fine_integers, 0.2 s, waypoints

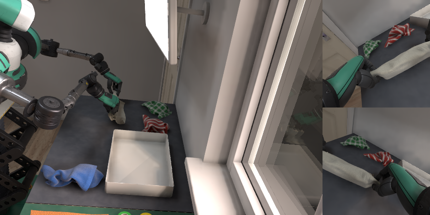R 538 70 66, 6 22 -97, 100 2 7, 0, tips 14 39 123, 16 53 124, 6 45 63, -10 43 56, -22 42 51. L 531 273 64, 4 -21 -98, -100 1 -4, 0, tips 15 -40 123, 16 -56 125, 6 -45 63, -10 -43 56, -22 -42 51. Base. Camera 620 -1323 808, 10 89 -44, 99 -5 13
53784,7010,6650,-21080,-21575,-3042,0,1377,3855,12339,1643,5296,12446,646,4489,6260,-992,4304,5570,-2176,4210,5066,53121,27345,6364,21142,-21351,2710,0,1535,-4018,12320,1608,-5628,12488,643,-4479,6270,-998,-4290,5582,-2178,-4153,5115,0,0,0

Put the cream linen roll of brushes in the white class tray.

53952,6831,7208,-21125,-21640,-3084,0,1730,5703,11598,2004,3584,11636,640,4465,6279,-1004,4332,5554,-2138,4209,5064,53251,27312,6921,21198,-21435,2801,0,1549,-4678,12078,1714,-4927,12221,638,-4488,6272,-1014,-4319,5562,-2137,-4137,5148,2,11,1
